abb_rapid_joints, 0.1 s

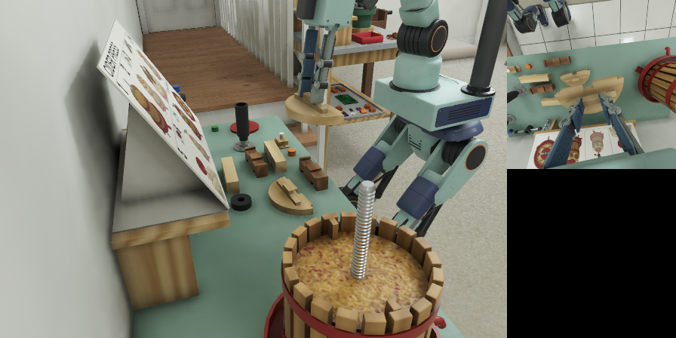R joints -16 26 21 76 -15 72 36, 537 268 1067, 17 1 -99, -4 100 0, 36. Torso joints 288. Base. Camera 894 925 1317, -28 -82 -50, -93 35 -5
MoveAbsJ [-15.8,25.8,21.0,76.1,-14.7,71.8,35.5], vmax, fine, tool0;
g_MoveTo 35.9;
Set_torso [287.7];
Set_base [0.0,0.0,0.0];

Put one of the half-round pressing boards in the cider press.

MoveAbsJ [-15.9,25.9,21.0,76.0,-14.8,71.9,35.6], vmax, fine, tool0;
g_MoveTo 0.0;
Set_base [3.3,5.2,-0.1];
